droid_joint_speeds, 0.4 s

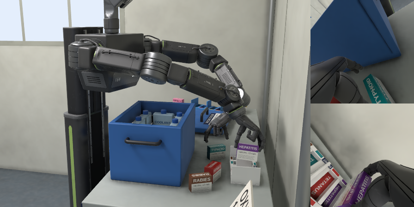R joints 87 -1 -118 52 69 -49 46, 656 14 135, 0 -26 -96, 94 34 -9, 71, tips 13 -2 105, 20 81 105, 6 80 105, -9 36 47, -18 35 43. L joints 86 33 -121 73 138 -66 -114, 478 166 91, 0 0 -100, 67 74 0, 81, tips 13 10 103, 20 -89 104, 5 -89 105, -8 -34 55, -18 -33 50. Torso joints 700. Base. Camera 983 -1183 580, -50 83 -23, 86 52 0

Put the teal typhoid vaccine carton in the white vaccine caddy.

[-0.39, 0.00, 0.35, -0.25, -0.42, 0.02, -0.14, 0.31, 0.000, 0.000, 0.000, 0.000, 0.000, 0.000, 0.000, 0.000, 0.000, 0.000, 0.000, 0.000, 0.000, 0.000, 0.000, -0.26, -0.08, 0.13, -0.24, -0.10, 0.00, -0.09, 0.10, -0.001, -0.026, 0.005, 0.000, 0.015, 0.001, 0.001, 0.021, 0.000, 0.000, 0.000, 0.000, 0.000, 0.000, 0.000, 0.000, 0.000, 0.000, 0.000]
